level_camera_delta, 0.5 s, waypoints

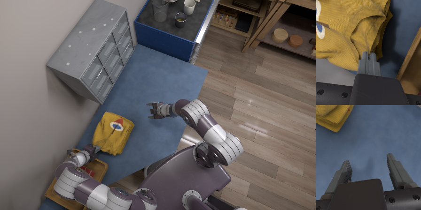R -51 1066 333, -57 78 24, -11 -37 92, 70. L -364 1081 98, 21 89 41, -37 46 -81, 2. Base. Camera 1957, 0 94 33, 100 0 0

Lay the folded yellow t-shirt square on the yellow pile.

R500500500 L496502492504500498498 B500500500
